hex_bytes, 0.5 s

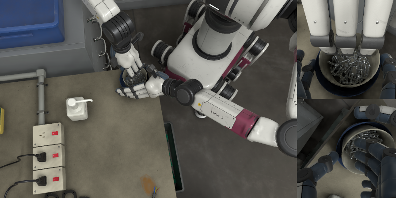R -59 841 410, 5 100 -8, 81 -9 -58, 26, tips 0 -23 145, 23 21 146, 0 21 146, -23 21 146. L -30 855 384, -76 50 42, 55 15 82, 126, tips 0 69 147, 23 -87 140, 0 -79 144, -23 -60 150. Camera 1640, 2 94 33, 100 -2 0

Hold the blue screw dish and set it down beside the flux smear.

800800800800800800CB28008008008008008008008008008008008008008008008008008001DC8007B27F68008008008008008008008947FA
